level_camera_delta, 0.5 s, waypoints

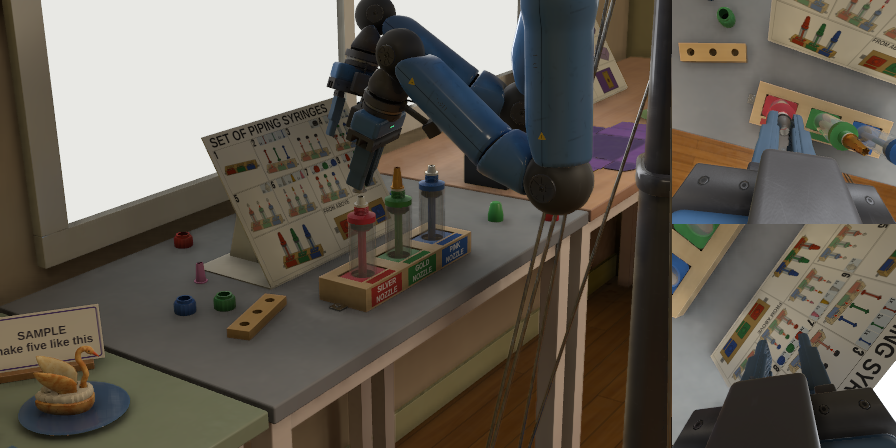R -3 476 1902, -30 93 -19, -92 -34 -20, 34. L 23 489 1644, -30 94 17, 51 0 86, 15. Base. Camera 1554, -1 33 95, 100 3 0

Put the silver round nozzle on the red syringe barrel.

R500500499500500500500 L502508499500499500485 B500500500
